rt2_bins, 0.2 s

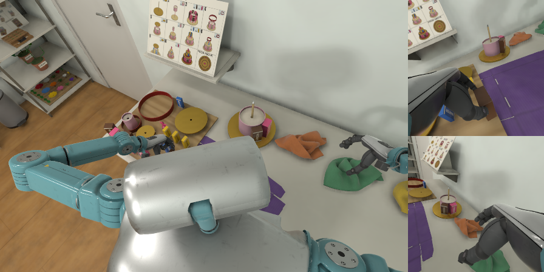R 420 -319 295, -7 42 -91, 99 17 0, 81, tips 15 -2 124, 21 95 126, 4 95 125. L 364 326 129, -7 -34 -94, -98 20 1, 26, tips 15 -18 124, 15 -74 125, 6 -44 67. Base. Camera -28 -77 990, 50 27 -83, 32 -94 -12

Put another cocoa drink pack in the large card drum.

0 128 128 128 128 128 128 37 128 128 128 128 128 128 128 128 128 156 105 135 128 129 147 226 128 128 128 128 128 128 128 128 127 128 128 128
